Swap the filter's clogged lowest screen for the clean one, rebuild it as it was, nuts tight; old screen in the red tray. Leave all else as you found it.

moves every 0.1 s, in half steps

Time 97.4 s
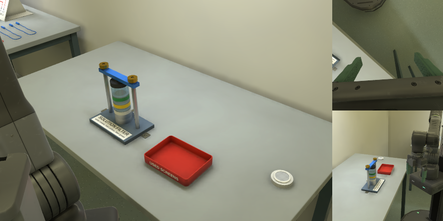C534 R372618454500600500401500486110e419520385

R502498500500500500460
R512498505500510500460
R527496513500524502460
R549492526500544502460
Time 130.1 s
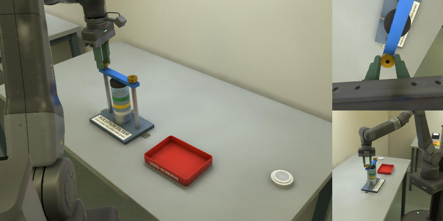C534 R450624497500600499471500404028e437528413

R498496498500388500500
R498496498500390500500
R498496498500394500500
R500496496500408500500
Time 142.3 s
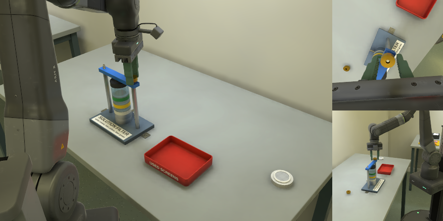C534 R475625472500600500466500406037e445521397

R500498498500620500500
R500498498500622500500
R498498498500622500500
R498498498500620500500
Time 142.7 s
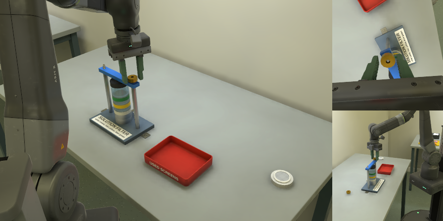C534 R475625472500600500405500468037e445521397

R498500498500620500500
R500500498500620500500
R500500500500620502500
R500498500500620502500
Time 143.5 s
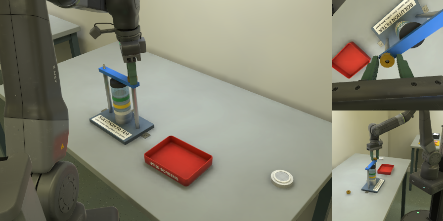C534 R475625472500600500489500599037e445521397

R500498498500620500500
R500498498500620500500
R500498498500614500500
R498500498500600500500
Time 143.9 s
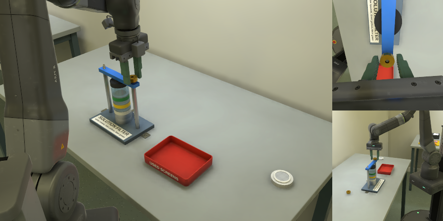C534 R475625472500600500570500572037e445521397

R498500498500560500500
R498498498500522500500
hold
hold
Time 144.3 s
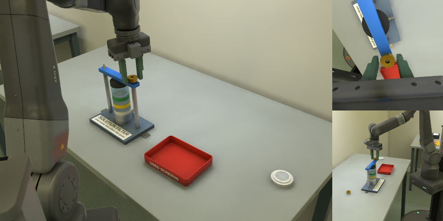C534 R475625472500600500586500550037e445521397

R500500498500498498463
hold
R498500500500500500500
hold
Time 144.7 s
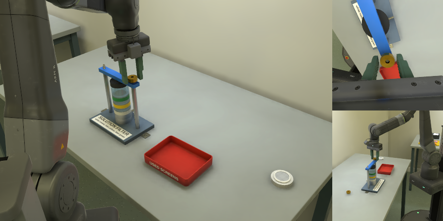C534 R475625472500600500586500551031e445521397

R500498498
hold
R500498498500492500500
R500498498500458500500
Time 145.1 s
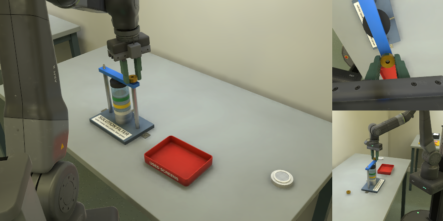C534 R475625472500600500583500556028e445521397

R500498498500420500500
R500498498500394500500
R500498498500384500500
R500498498500380500500
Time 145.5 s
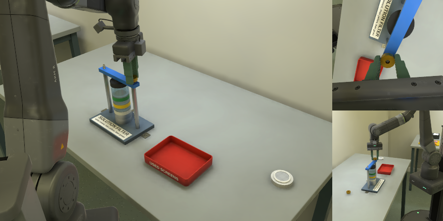C534 R475625472500600500519500598028e445521397

R500498498500378500500
R500498500500378500500
R500498500500380500500
R500498500500380500500
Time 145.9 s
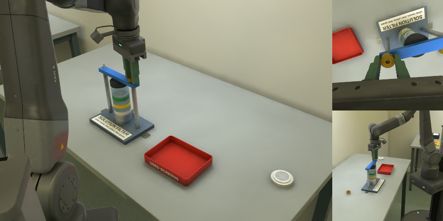C534 R475625472500600500435500576028e445521397

R500498500500380500500
R500498500500380500500
R500498500500378500500
R500498500500378500500
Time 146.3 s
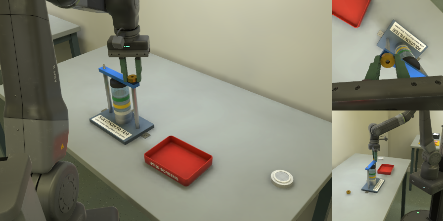C534 R475625472500600500400500497028e445521397

R500498500500380500500
R500498500500380500500
R500498500500380500500
R500498500500378500500
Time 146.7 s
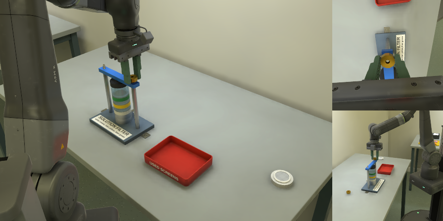C534 R475625472500600500439500421028e445521397

R500498500500378500500
R500498500500380500500
R500498500500380500500
R500498498500380500500
